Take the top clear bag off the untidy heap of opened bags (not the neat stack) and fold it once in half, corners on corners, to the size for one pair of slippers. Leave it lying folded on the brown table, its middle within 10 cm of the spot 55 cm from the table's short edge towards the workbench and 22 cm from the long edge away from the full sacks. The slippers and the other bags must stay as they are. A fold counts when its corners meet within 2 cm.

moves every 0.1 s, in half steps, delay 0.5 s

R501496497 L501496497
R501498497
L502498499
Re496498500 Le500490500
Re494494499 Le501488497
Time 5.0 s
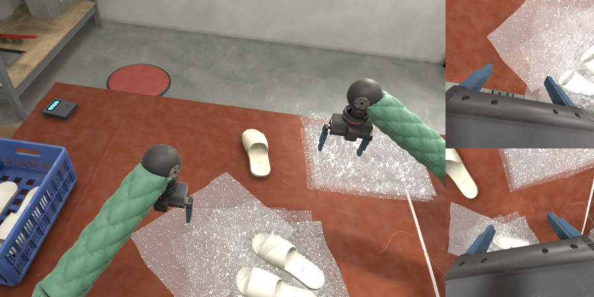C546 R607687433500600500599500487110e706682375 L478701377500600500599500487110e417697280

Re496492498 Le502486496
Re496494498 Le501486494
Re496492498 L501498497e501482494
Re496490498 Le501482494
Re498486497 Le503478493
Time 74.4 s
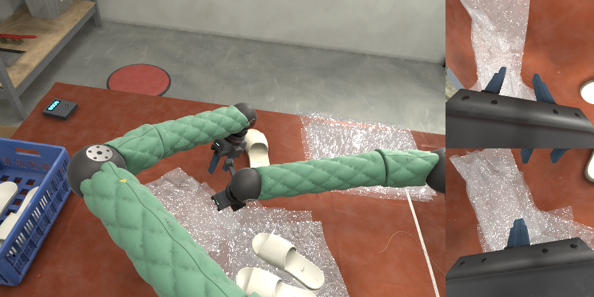C546 R517721405475590537583500556000e655650384 L513722438473594477576535555056e447637358

R501504509 L497496499520498467500
R501504509 L498494501520498467500
R500504507 L500494500519500470500
R501504506503498501500 L498492501519500470496
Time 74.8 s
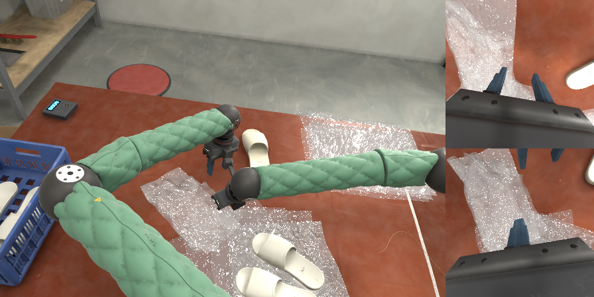C546 R516723407474589537582500557000e655650384 L512723438496600491581508559053e437640347

R502502508 L497492499518498468500
R501506509 L496492498515498472490
R500522512501500502500 L492496498503500486500
R502538515504500502500 L488498500490502499490
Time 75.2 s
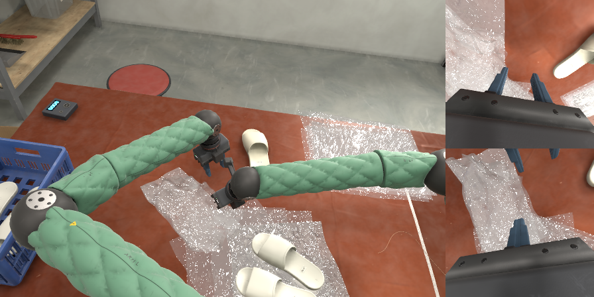C546 R516724409473589537582500558000e655652384 L512722439520598506579480558049e428644334

R504544518505500504500e493536497 L488500500484504508500
R503546517e491534496 L486502497480504510483e518494536
R500554512e485540495 L483508487476504510500
R499562503503500501500e481550493 L480514479471506513495
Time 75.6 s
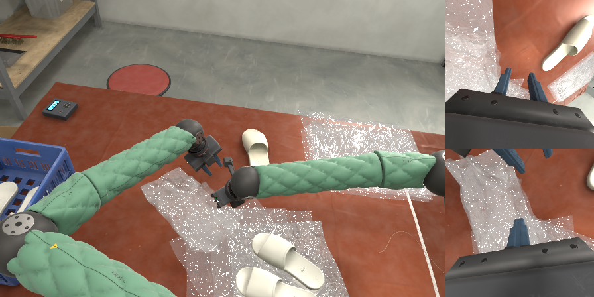C546 R516726411473588538581500559000e655653384 L511721439541589519571456554035e422647323

R498554497e486546492 L482528471467506515500
R500532496e485528495 L486538469468506517500
R500516496 L486552469469506519500
R501502497 L489560474472506519500
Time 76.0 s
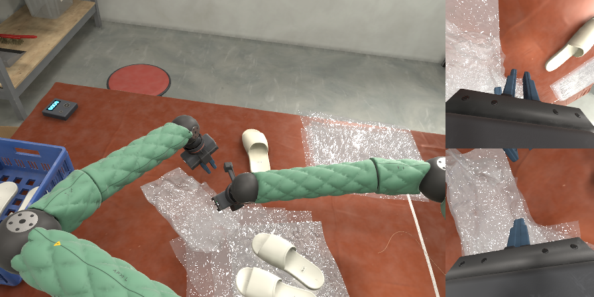C546 R516736416471587540581500559000e655659384 L508722439539592508573464557006e424647326

L492564486484504512500
L493568493e522518531
L489552502e517516520
L488528512
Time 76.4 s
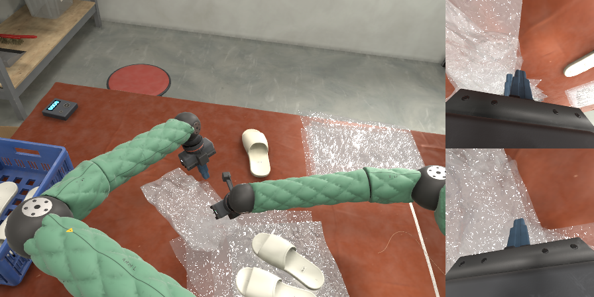C546 R515748416471586541581500559000e653666383 L503729434529594485579485560000e428646334

L481516519
L474504526
L469498533
L468500532
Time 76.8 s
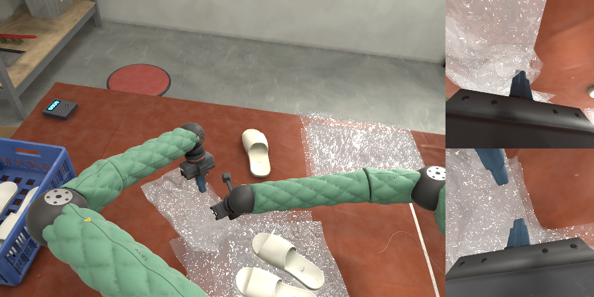C546 R515748416471586541581500559000e653666383 L501744430521594471581500559000e432650340

L468498532
L468498532
L469500533
L466500533
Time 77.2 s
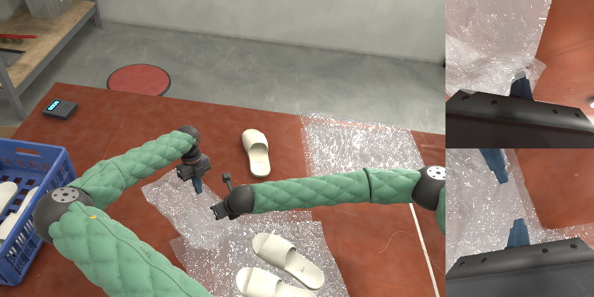C546 R515748416470586541581500559000e653665382 L497748434521594472581500559000e434651343

L464500534e523506530
L463500535e524506532
R504502495497500499500 L462500537e524512528
L464500534e525510529
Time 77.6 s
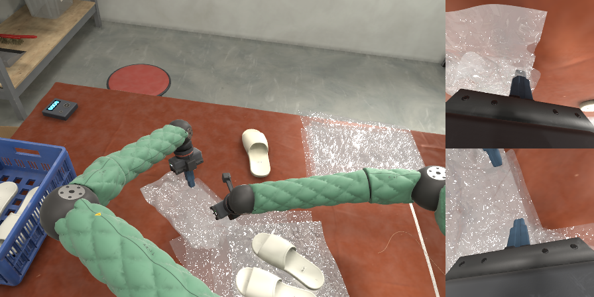C546 R515748416470586541581500559000e653666382 L490748441521593471581500559000e436652346

L476502522
R505502492
R503502493
hold
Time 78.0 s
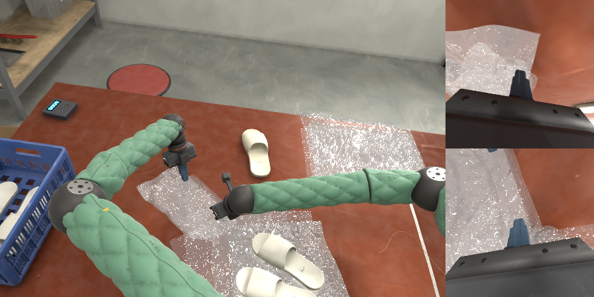C546 R515748416470586542581500559000e653667382 L484748448522593471581500558000e439653349

hold
hold
hold
hold
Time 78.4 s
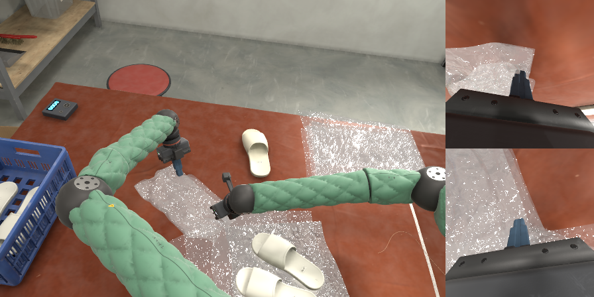C546 R515748416470586541581500559000e653666382 L479748453521593471581500559000e441653352

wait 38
L499496498
L498478497
L500460496501500502527
L501456494504500502500
L501466497507500503540
L499472498508500505530
L499474498506500506539
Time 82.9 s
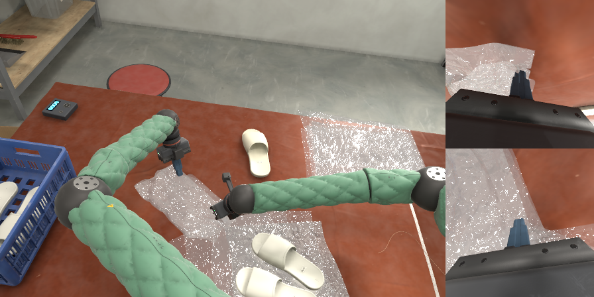C546 R515748416470586541581500559000e653666382 L479748453521594471581500559000e441653352

L501474497506500506500
L501474497505500504500
L499482498504500502500
hold
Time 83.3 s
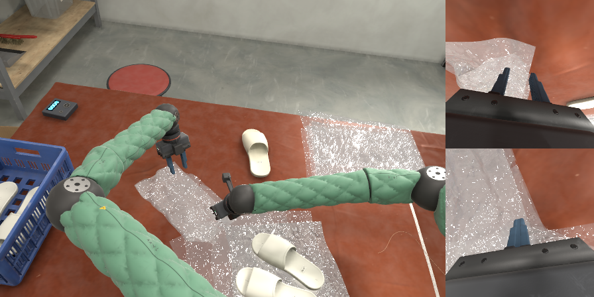C546 R515748416470586541581500559000e653666382 L479741452519595475581499559051e438650349

hold
hold
L501496497
hold
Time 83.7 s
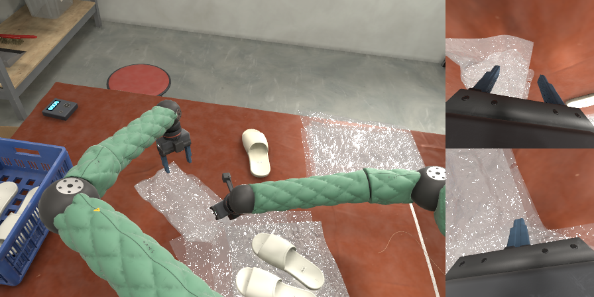C546 R515748416470586541581500559000e653666382 L478736452516596478581500559080e436648346

hold
hold
hold
hold
L515496502500500512495
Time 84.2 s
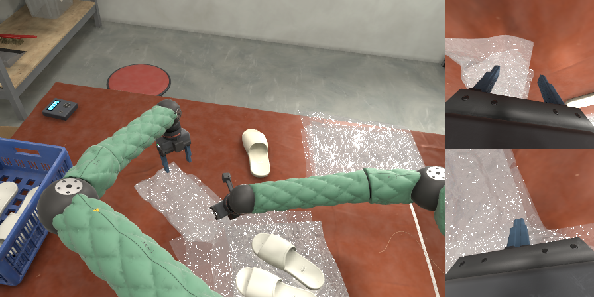C546 R515748416470586541581500559000e653666382 L478736452515597479581500559080e436648346

L530494507500502523490e533488543
L539494509501504528500
R503502498 L537492508502504529493
L536492509502504529500
R502502496 L536492509502502529494
L536492509501502528500
L533494508500504526500
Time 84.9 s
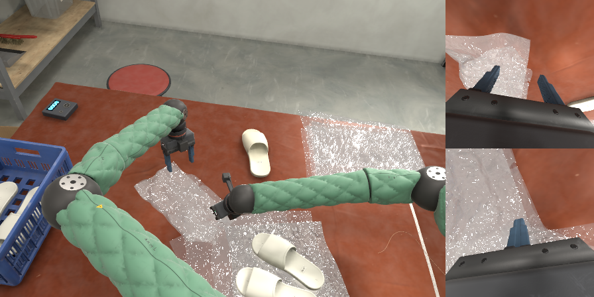C546 R515748416470586541581500559000e653666382 L481736453507597479581507558073e439646349

L529500506493502528500
L524508501488500526496
L522512501484500524500
L522510501483500522497e572512557
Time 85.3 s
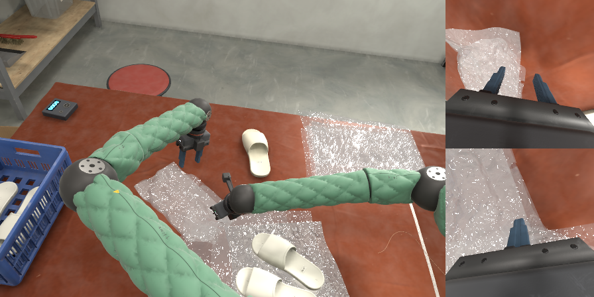C546 R515748416470586541581500559000e653666383 L489735456485597479579524556060e446643357

L523510500484500524500e577510556
L522508501484500524500e573522549
L523510500484500524500e577528549
L522510501485500521500
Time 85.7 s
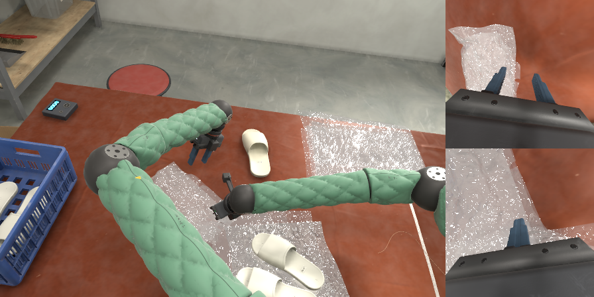C546 R515748416470586541581500559000e653666382 L495736457466590475573543554056e456642367

L513504499491502512500
L506498499496500505497
hold
L499496498
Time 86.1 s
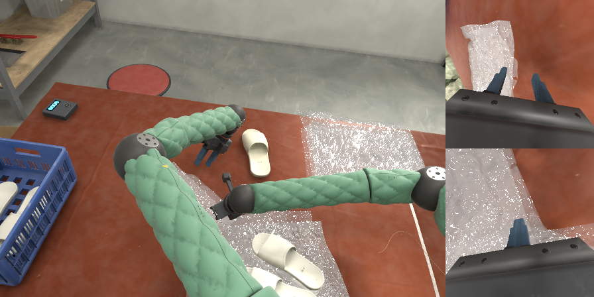C546 R515748416470586541581500559000e653666382 L499739458451579464564561547053e469643377

hold
L501496497
hold
L502496499
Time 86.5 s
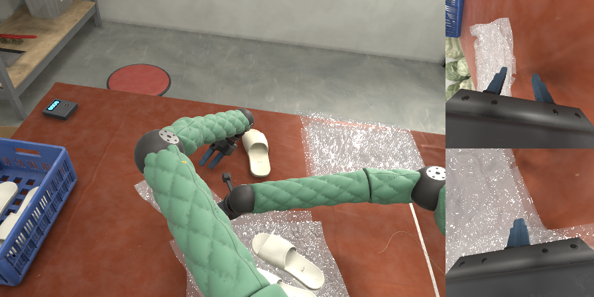C546 R515748416470586541581500559000e653666382 L502741458443571458557571542049e477645382

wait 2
L489484509493518481506
L480472521485536460510
L475468525482540455500
L478470525482542455512e485502491
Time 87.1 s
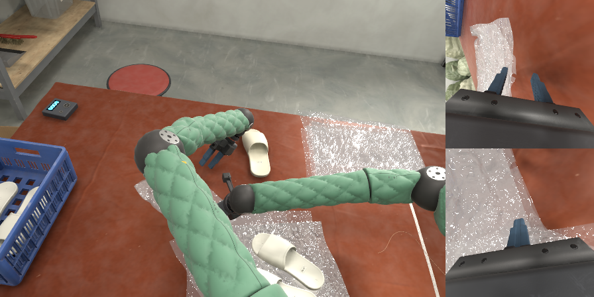C546 R515748416470586541581500559000e653666382 L502741458443571458557571542050e477645382

L480476524482544459500e491504494
L478482521484544466500e495510496
L477486519485544467500e499514498
L475486517485544467505e500514500
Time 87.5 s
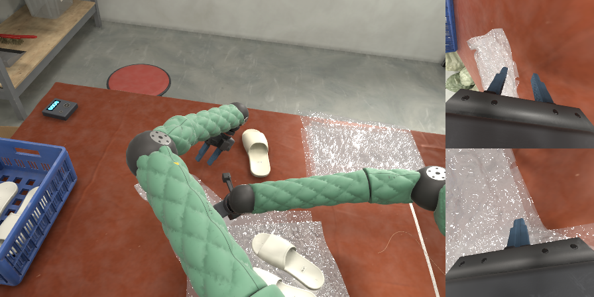C546 R515748416470586541581500559000e653666382 L499737462451578461576560525060e473644379

L475484517486544466500e503512501
L475484517486544466500
L478484518485544467500
L478486518485544467505
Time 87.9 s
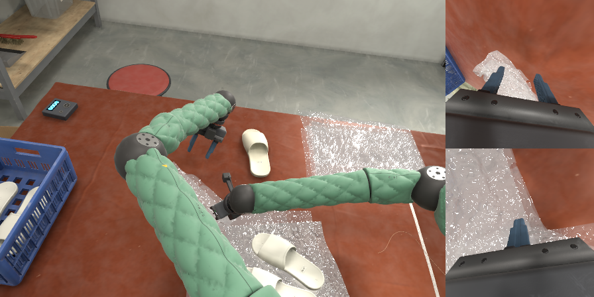C546 R515748416470586541581500559000e653666382 L494733467463586465593535490063e468643376

L478492514489546467500
L475496508493546466500
L474498507493546466500
L474500507493548466505e514522508
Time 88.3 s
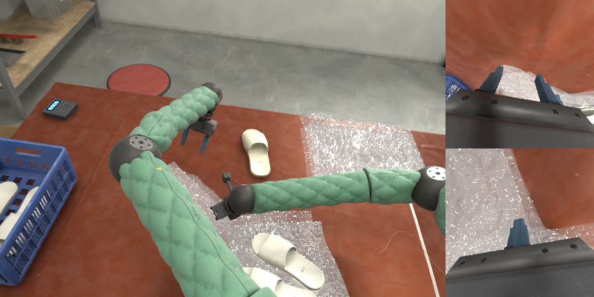C546 R515748416470586541581500559000e653666382 L488731471475590465589507455068e465643374

L474500507495548465500e517524513
L475498506495548465500e520528514
L474498504492548465500e531532521
L476500503493548466506e536534525
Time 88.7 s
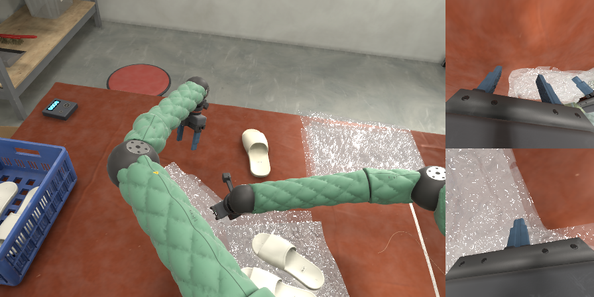C546 R515748416470586541581500559000e653666382 L483730474487593465567482428073e464646373

L480506498500550465500e524536516
L483512492505552462503e512534509
L484514489506554461500e512532504
L484514489506556461504
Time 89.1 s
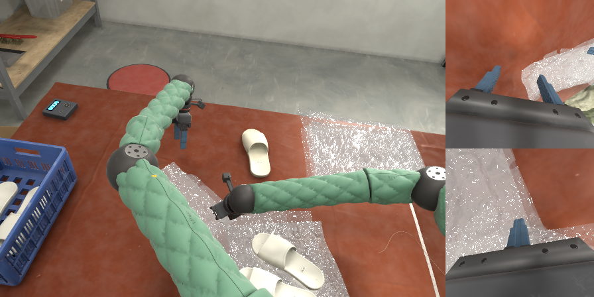C546 R515748416470586541581500559000e653666382 L477731476499593463529465411078e463649373

L485514488506556461500
L487514487506552461500
L490516487508540467500
L493516485511528472500
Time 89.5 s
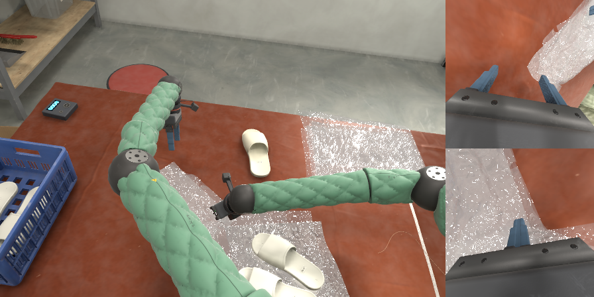C546 R515748416470586541581500559000e653666382 L472733476510592462482464408087e463653373

L497516483511522472500
L496514486509520476500
L499508491505512485500
hold
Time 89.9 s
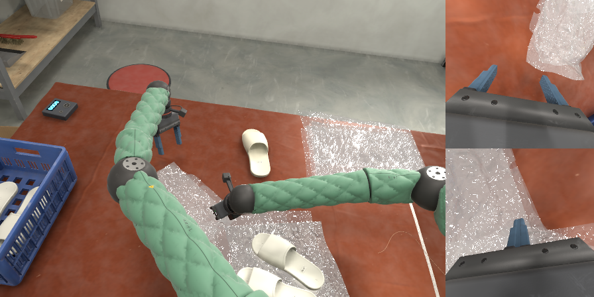C546 R515748416470586541581500559000e653666382 L468737474522589460439481423091e462658371

hold
hold
hold
hold
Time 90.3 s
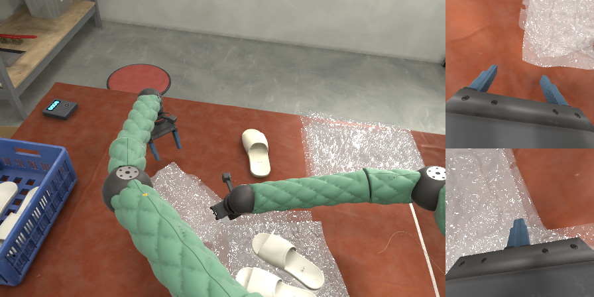C546 R515748416470586541581500559000e653666382 L467741472532587462425499434091e459663368

L526474477498500497489e499494498
L550456455495500496479
L556464442495500496500
L557488439494500494475
L556502438494500494500
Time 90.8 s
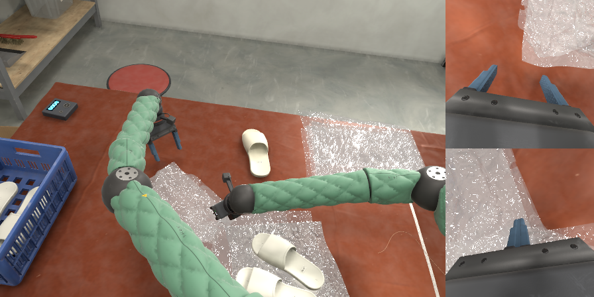C546 R515748416470586541581500559000e653666382 L467742471533587462425500434091e459663368

L554502443494500494500e485508483
L532498464
L512496485
hold
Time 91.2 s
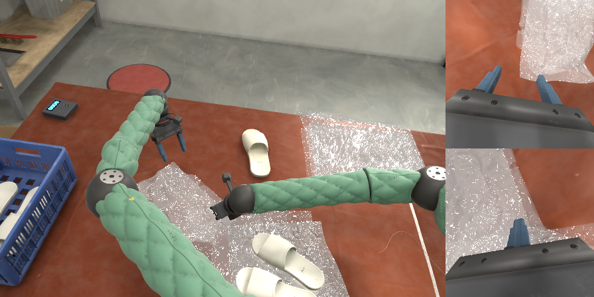C546 R515748416470586541581500559000e653666382 L476736464534585460425500434070e451659361

hold
hold
hold
L482482513494480513495
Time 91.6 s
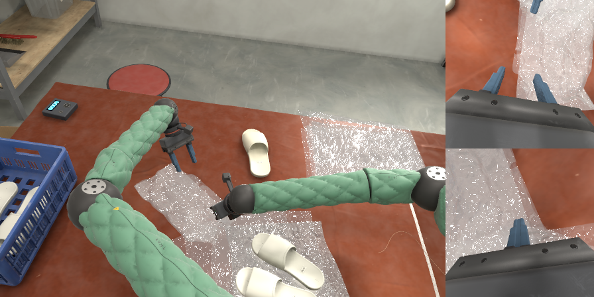C546 R515748416470586541581500559000e653666382 L486737453537583457424500435060e444659355

L464466529490458525490
L458460535490452530500
L461464531488450531500e524484528
L467474523482442532500e525486525
L472484512476432534495e523496521
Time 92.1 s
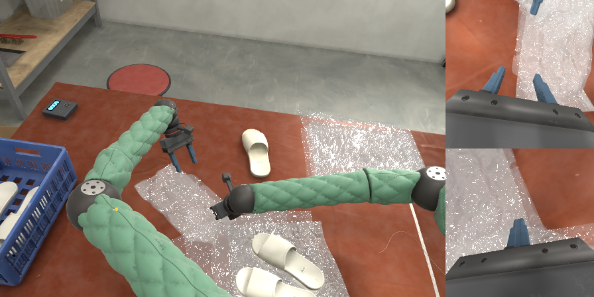C546 R515748416470586541581500559000e653666382 L486737453537582457425500434060e444660354

L478492506472428531500e524504523
L479492508472426531500e526504526
L477490509473428533500e527504528
L476488507473428533495e527502528
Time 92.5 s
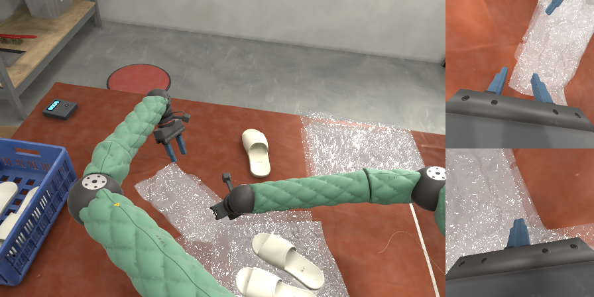C546 R515748416470586541581500559000e653666382 L477730460534586462453480414050e446655356

L478490506472428531500e528504527
L478492506472428531500e530502526
L482494502472432531500
L487494498471432529500
